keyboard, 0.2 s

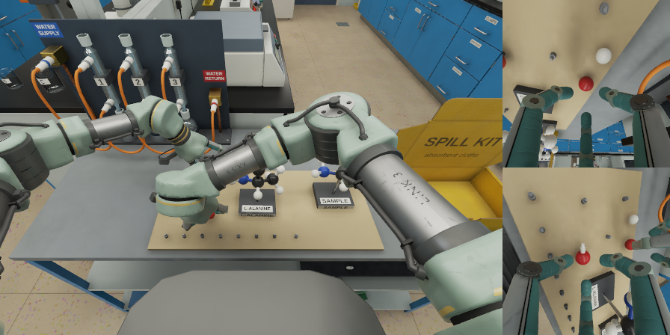R -122 545 337, -1 91 42, 59 -33 73, 46, tips 0 -31 146, 27 16 146, -26 15 146. L -124 550 497, 40 91 14, -72 21 66, 46, tips 0 31 146, 27 -16 147, -27 -15 147. Base. Head 0 48. Camera 1391, 0 75 66, 100 0 0

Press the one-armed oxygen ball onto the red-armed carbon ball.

-
